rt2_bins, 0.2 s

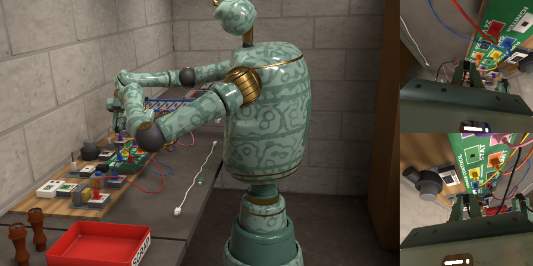R 594 -34 139, 0 57 -82, -100 1 1, 15. L 449 46 140, 1 -52 -85, 100 -1 1, 15. Base. Camera -90 1532 641, 20 -93 -31, -98 -20 -4

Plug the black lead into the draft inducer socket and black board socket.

0 133 134 126 130 127 128 255 132 126 125 120 129 128 255 128 128 128
